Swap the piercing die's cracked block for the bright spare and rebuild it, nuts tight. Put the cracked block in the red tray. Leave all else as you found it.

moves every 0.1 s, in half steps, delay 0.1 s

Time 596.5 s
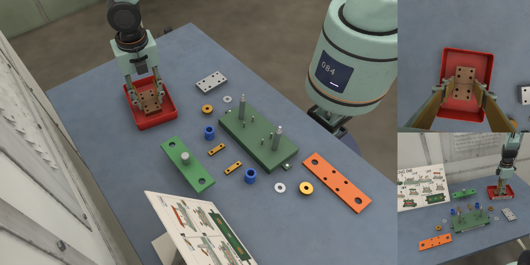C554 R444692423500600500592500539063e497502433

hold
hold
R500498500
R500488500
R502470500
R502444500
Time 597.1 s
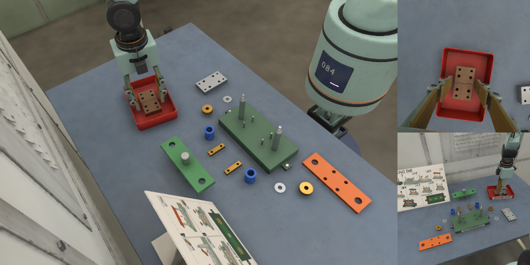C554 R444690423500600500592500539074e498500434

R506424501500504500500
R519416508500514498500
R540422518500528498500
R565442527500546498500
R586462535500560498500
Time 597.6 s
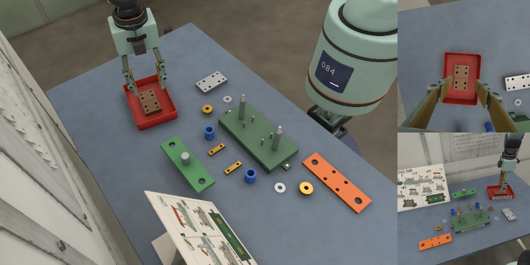C554 R448673425499600500596501529074e509487436

R595484540500566498500
R597496542500570496500
R599504542500570496500
R599506540500570496500
R599512540502568496500
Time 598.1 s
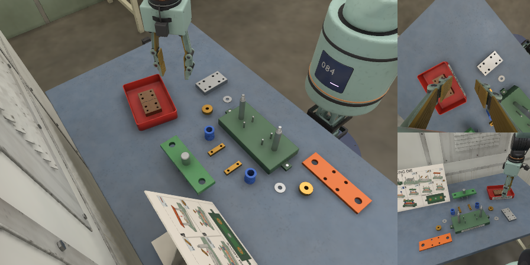C554 R471668434498600499596502471074e520476442

R595522538501566494500
R586538535501560494500
R571552529500550496500
R546558519500532496500
R525552511502518496500
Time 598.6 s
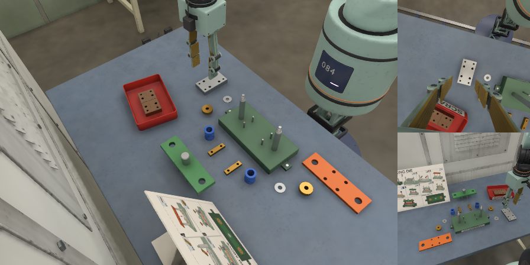C554 R496677444499600499563500423074e517478447

R511540505
R506526501502502498500
R502510500
R500502500500500500500
hold
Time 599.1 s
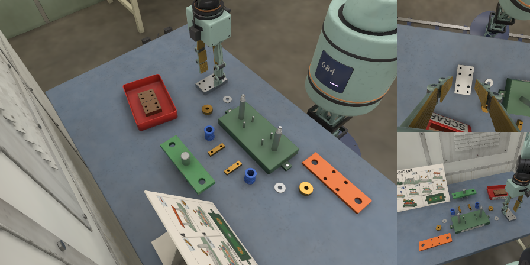C554 R498685445500600500559500419074e512483447

hold
R504510500500498500500
R506522499
R504534500
R502536500
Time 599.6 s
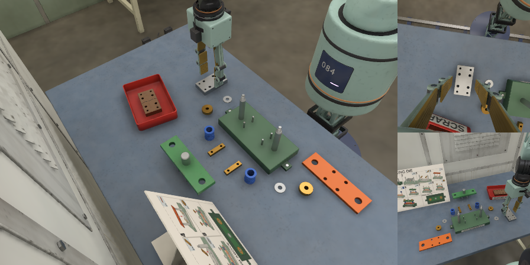C554 R498688445500600500560500420074e508487446

R500526502
R500516500
R500506500
hold
hold
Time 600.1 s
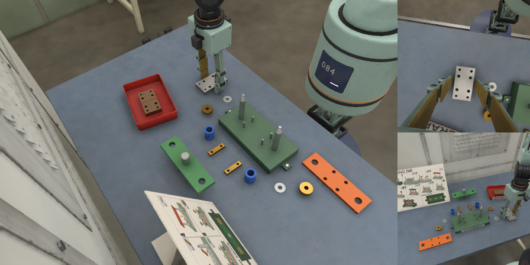C554 R499693445500600500560500420074e505490446

R500500500500500500470
R500500500
hold
hold
hold
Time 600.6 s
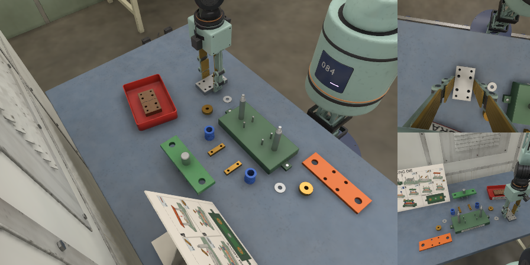C554 R499693445500600500560500420057e505490446

hold
hold
hold
R500488500
R500470500
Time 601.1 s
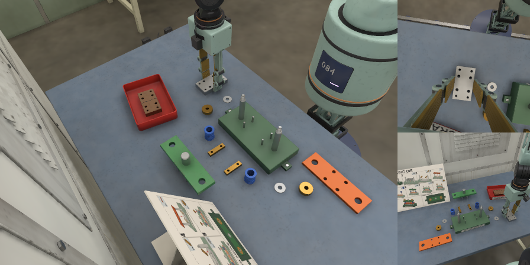C554 R499693445500600500560500420057e505490446

R502438500
R502412496500496500500
R510394481500486500500
R520394464500474500500
R532406444500460500500
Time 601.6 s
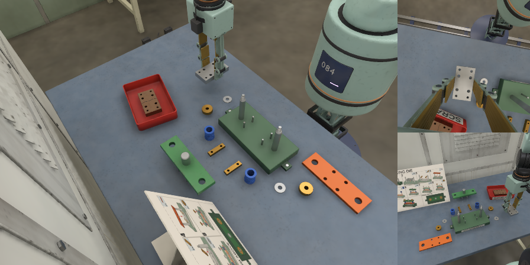C554 R500674443500600500565500424057e519476446

R539422430498448500500
R544438417498440500500
R551444412498436498500
R553450410498434498500
R553452408498434498500
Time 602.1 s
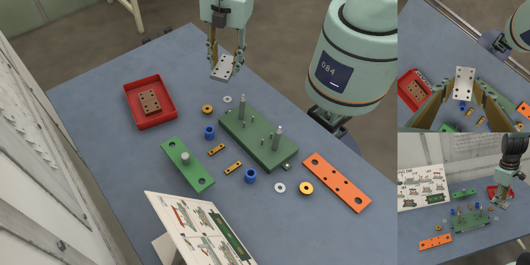C554 R512656421499600501595501470057e548459432

R553454408496434496500
R551454408496434496500
R553456408496432496500
R552462406496432496500
R549480408496436498500
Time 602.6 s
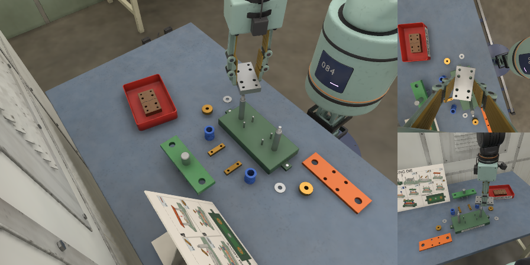C554 R526645398499600502596501529057e566452422

R546502419496442496500
R534538440496456496500
R520570464496472496500
R508594483
R502600496
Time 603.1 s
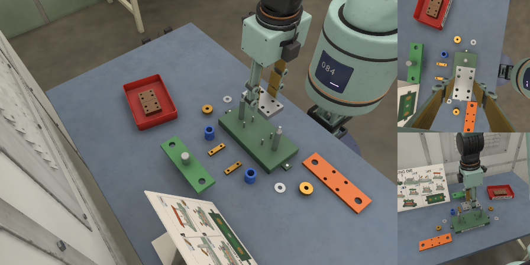C554 R533655384499600501581500559057e565457410

R498590500
R498572502500500500500
R500548502
R500528500
R500510500
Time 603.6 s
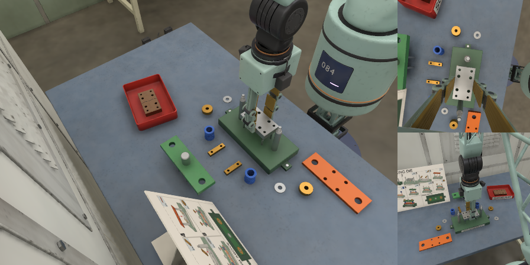C554 R533675384500600500581500559057e545473394

hold
hold
hold
R500498500
R500502500
R500506500
